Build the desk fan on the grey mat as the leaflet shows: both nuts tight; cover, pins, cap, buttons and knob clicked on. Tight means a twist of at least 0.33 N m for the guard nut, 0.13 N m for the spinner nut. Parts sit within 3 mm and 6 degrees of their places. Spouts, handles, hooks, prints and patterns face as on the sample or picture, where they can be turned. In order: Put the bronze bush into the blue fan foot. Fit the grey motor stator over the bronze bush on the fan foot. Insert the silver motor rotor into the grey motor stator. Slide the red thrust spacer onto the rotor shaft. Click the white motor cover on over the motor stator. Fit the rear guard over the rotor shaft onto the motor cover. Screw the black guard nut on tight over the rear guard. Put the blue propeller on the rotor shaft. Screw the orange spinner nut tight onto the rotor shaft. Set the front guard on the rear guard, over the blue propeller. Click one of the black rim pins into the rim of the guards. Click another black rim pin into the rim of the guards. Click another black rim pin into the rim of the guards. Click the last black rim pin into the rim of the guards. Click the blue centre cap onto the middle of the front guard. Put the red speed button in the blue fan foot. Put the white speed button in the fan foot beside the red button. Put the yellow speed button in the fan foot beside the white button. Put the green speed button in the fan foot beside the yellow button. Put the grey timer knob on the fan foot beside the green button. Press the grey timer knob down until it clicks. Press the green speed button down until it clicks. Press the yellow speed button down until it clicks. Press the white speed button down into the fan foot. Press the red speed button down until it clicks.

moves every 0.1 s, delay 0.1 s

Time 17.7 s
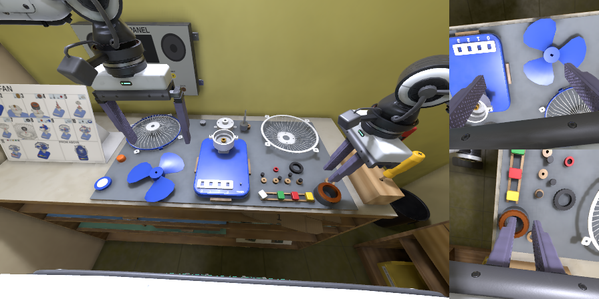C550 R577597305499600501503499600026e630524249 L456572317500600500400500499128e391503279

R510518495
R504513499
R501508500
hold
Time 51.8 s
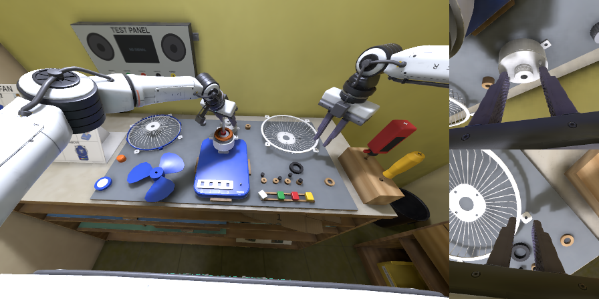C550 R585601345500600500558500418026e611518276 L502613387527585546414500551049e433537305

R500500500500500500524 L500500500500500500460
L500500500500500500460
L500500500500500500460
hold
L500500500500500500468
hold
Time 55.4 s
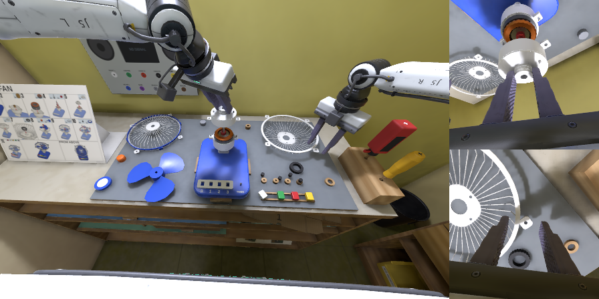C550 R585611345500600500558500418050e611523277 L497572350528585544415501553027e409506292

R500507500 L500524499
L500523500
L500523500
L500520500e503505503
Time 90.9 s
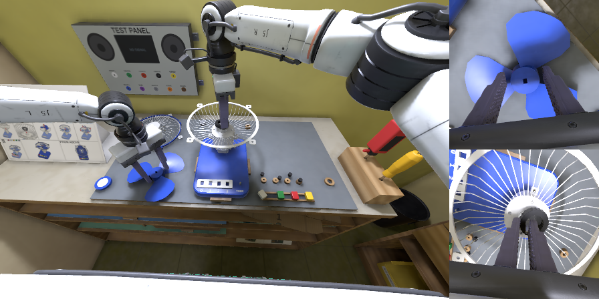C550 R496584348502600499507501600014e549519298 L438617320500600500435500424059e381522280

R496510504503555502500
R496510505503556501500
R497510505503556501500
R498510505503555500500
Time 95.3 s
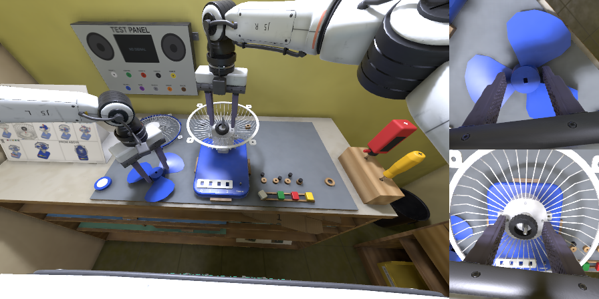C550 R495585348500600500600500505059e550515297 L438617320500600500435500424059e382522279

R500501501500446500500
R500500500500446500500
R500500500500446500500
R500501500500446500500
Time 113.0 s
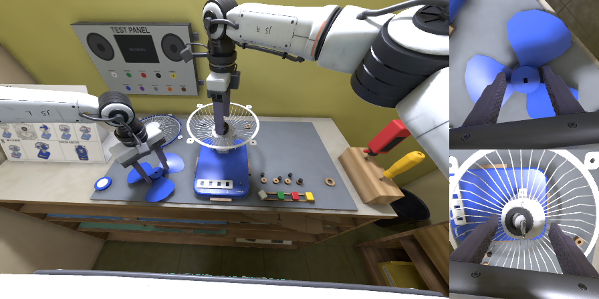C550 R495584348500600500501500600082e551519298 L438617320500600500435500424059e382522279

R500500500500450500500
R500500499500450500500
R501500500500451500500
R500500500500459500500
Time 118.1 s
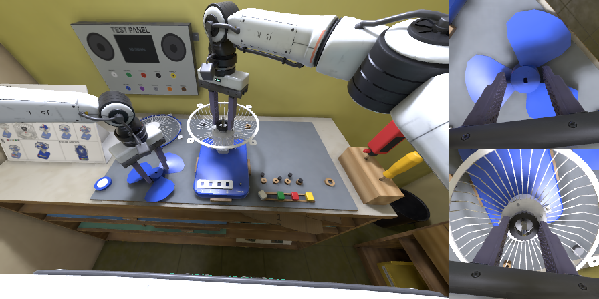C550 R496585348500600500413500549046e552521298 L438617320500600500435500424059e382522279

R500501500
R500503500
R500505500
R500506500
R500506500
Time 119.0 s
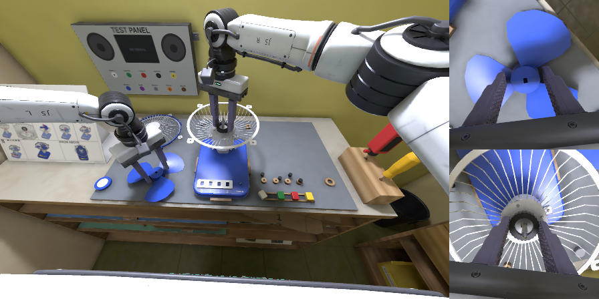C550 R496588348500600500413500549046e552522299 L438617320500600500435500424059e382522279

R500503500500515500500
R500503500500530500500
R500503500500542500500
R500503500500548500500
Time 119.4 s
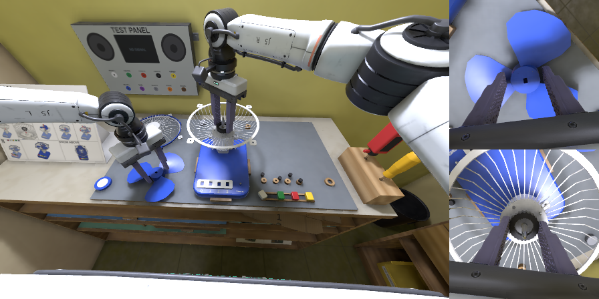C550 R496588348500600500440500580046e552522299 L438617320500600500435500424059e382522279

R500503500500551500500
R500503500500552500500
R500503500500552500500
R500503500500552500500e500494498
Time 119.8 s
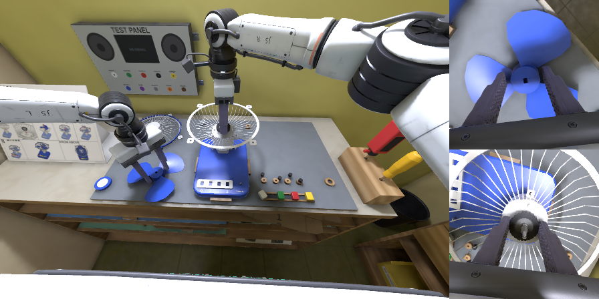C550 R496588348500600500513500599046e552521298 L438617320500600500435500424059e382522279

R500503500500552500500
R500503499500552500500
R500503499500552500500
R500503499500552500500
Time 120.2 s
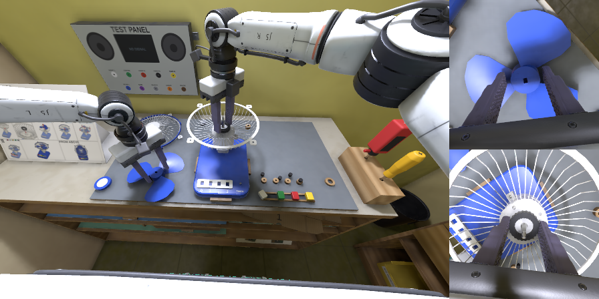C550 R496587348499600500579500561046e552518298 L438617320500600500435500424059e381522279

R500502499500552500500
R500502499500552500500
R500502499500552500500
R499502499499552500500
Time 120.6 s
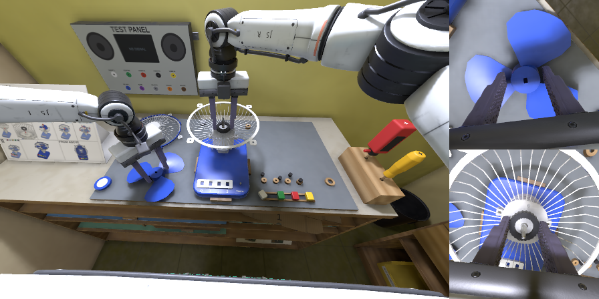C550 R496588348500600500599501487046e552516297 L438617320500600500435500424059e382522279

R499502499499552500500
R499502499500552500500
R499502499500551500500e495492498
R499502499499551500500
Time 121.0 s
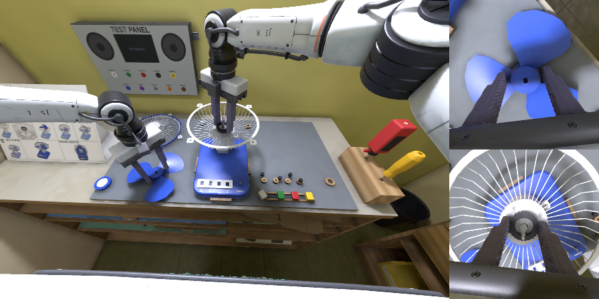C550 R496588348500600500561500421046e550514296 L438617320500600500435500424059e381522279

R499502499500552500500
R499502499500552500500
R499501500499552500500
R499501500500550500500
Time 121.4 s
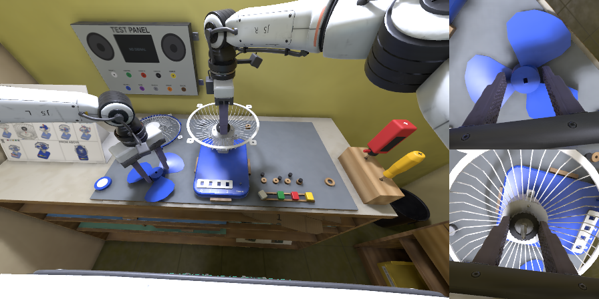C550 R496588348500600500486500401046e548512295 L438617320500600500435500424059e381522279

R499501499500543500500
R500501499500533501500e495491497
R500501499500518501500
hold
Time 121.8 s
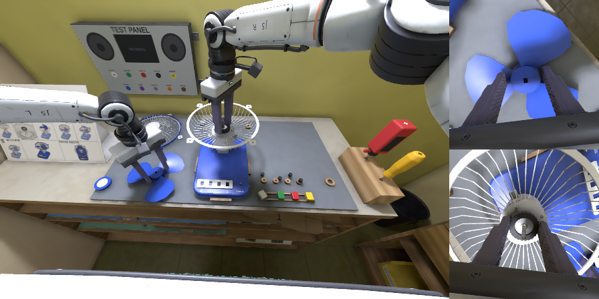C550 R496588348500600500441500419046e547508294 L438617320500600500435500424059e382522279

hold
R500501500499500500512
hold
hold
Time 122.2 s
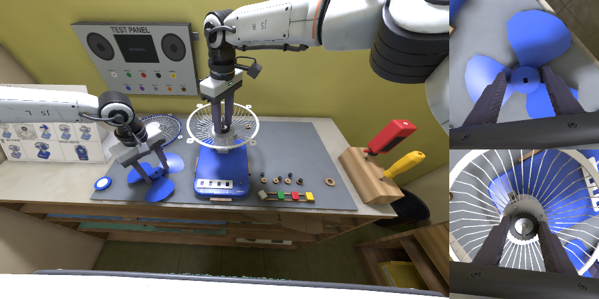C550 R496588348500600500440500420046e546509294 L438617320500600500435500424059e382522279

hold
hold
hold
R500499500500497500500
R500499500500484500500
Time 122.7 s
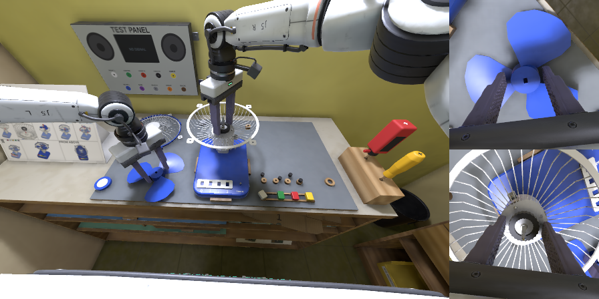C550 R496588348500600499441500419058e547509294 L438617320500600500435500424059e382522279

R500500500500470500500
R500500500500459500500
R500500500500452500500
R500500500500449500500
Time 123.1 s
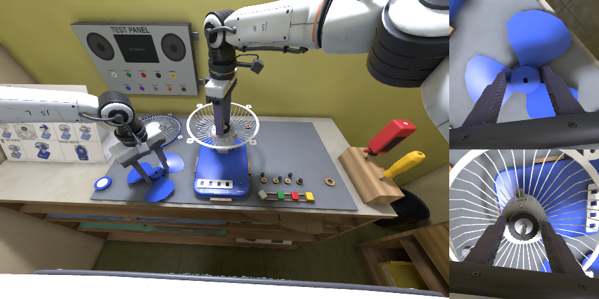C550 R496588348500600499487499401058e548511295 L438617320500600500435500424059e381522279

R500500500500448500500
R500500500500448500500
R500500501500448500500
R500500500500449500500
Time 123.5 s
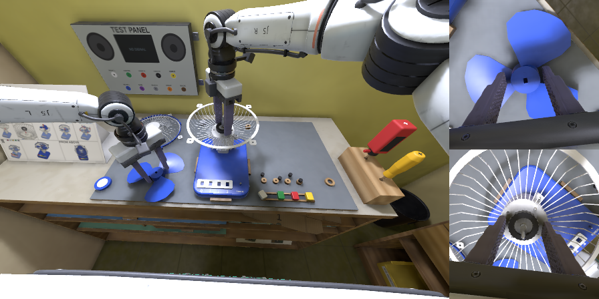C550 R496588348500600500562500421058e549514296 L438617320500600500435500424059e381522279

R500500500500449501500
R500500500500448501500
R500501500500448500500
R499501500500449500500
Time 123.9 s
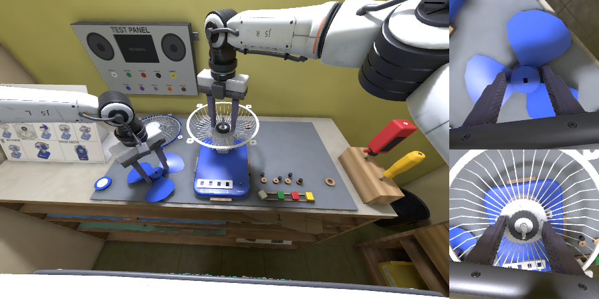C550 R496588348500600500599500489058e551516297 L438617320500600500435500424059e381522279

R499500500501449500500e501501501
R500500500501448500500
R500499500500448500500
R500500500499449500500
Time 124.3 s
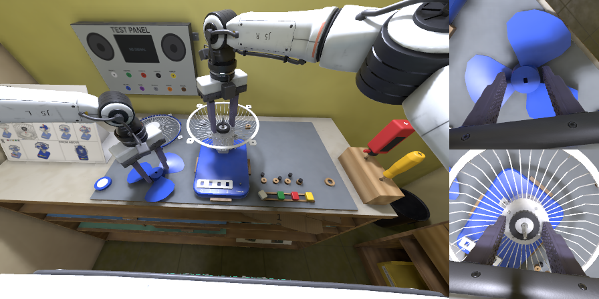C550 R496588348500600500578500563058e551518298 L438617320500600500435500424059e382522279

R501501500500449500500
R500500500500448500500
R500500500500448500500
R500500500500449500500
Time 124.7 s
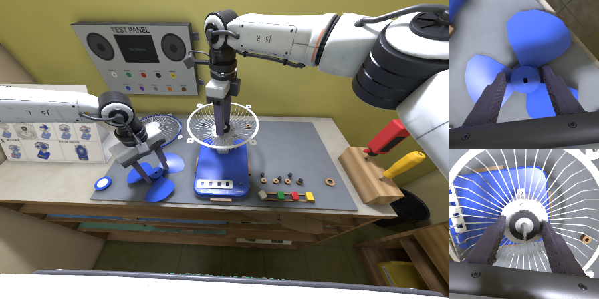C550 R496588348500600500510500599058e552520298 L438617320500600500435500424059e381522279

R501500500500449500500
R500500500500448500500
R500500500500448500500
R500500500500449500500
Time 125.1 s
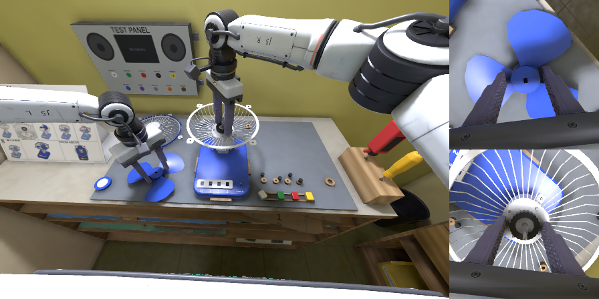C550 R496588348500600500436500577058e553522299 L438617320500600500435500424059e382522279

R500500500500449500500
R499500500500448500500
R500500500500448500500e499499500
R500500500500448500500
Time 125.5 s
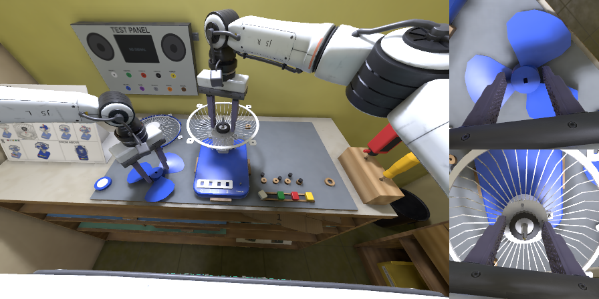C550 R496588348500600500400500509058e553523299 L438617320500600500435500424059e382522279

R500500500500450500500
R500501500500457500500
R500500500501467500500
R500500500500482500500
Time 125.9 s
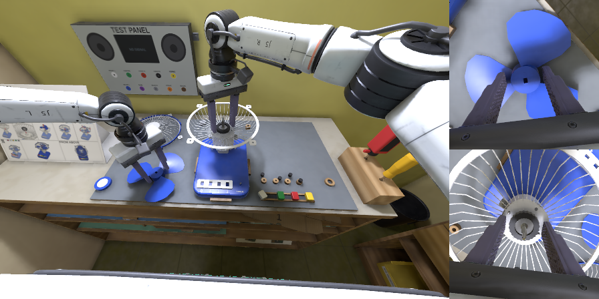C550 R496588348500600500418499443058e553524299 L438617320500600500435500424059e382522279

R500500500
hold
hold
R500500500501500500460
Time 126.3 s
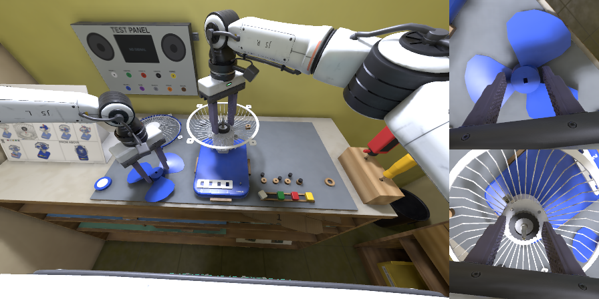C550 R496588348500600499424499435058e553524299 L438617320500600500435500424059e382522279

R500500500501500500460
R500500500500500500460
R500500500
R500500500500500500490
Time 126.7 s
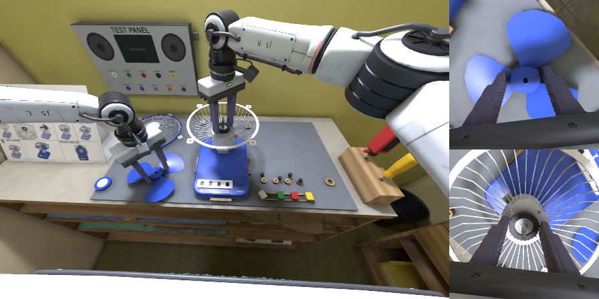C550 R496588348500600500424500435048e553524299 L438617320500600500435500424059e382522279

R500500500500500500490
R500500500500500500490
R500502500
R500503500500502500500
R500504500500515500500
R500504500500531500500
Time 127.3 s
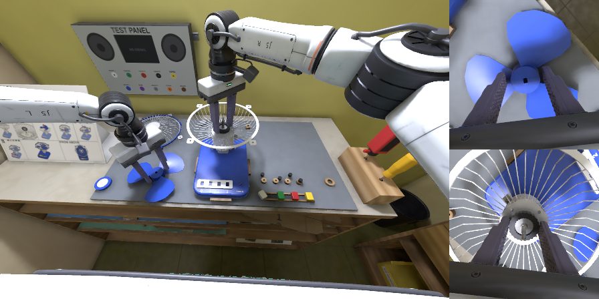C550 R496588348500600500418500443048e553524299 L438617320500600500435500424059e382522279

R500504500499542500500
R500504500499549500500
R500504500500552500500
R500504500499552500500
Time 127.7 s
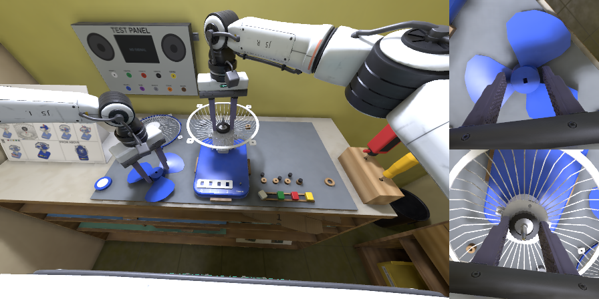C550 R496588348500600501400500509048e553523299 L438617320500600500435500424059e382522279

R500503500499552500500
R500503500500552500500
R501503500500553500500e500495499
R501503500499553500500
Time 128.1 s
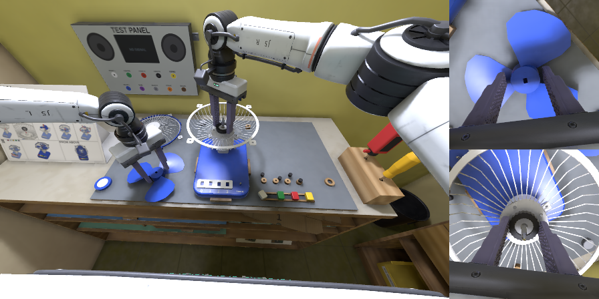C550 R496588348500600500436500577048e552521299 L438617320500600500435500424059e382522279

R501503500500552500500
R501503500500552500500
R501503500500553501500
R501503500500553500500
